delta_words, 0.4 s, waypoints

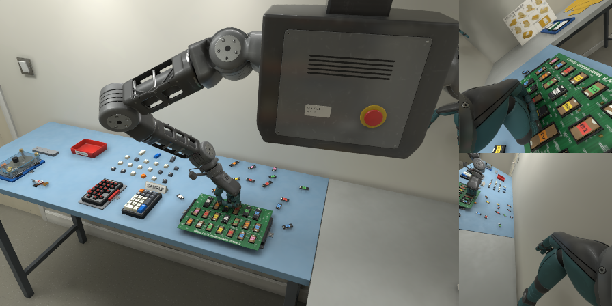R 693 496 941, 1 100 1, -60 0 80, 96, tips 15 -12 123, 21 106 124, 4 106 125, -13 107 122. L 6 784 913, 1 100 0, -94 1 35, 0, tips 18 -40 102, 20 -52 103, 6 -44 70, -10 -40 62. Base. Camera 803, 1 52 85, 100 -1 0

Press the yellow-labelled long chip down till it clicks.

R up 1 L left 4 up 17 away 5 ccw 2 open 5t500510505i498487505m500500504r500500504 B500500500
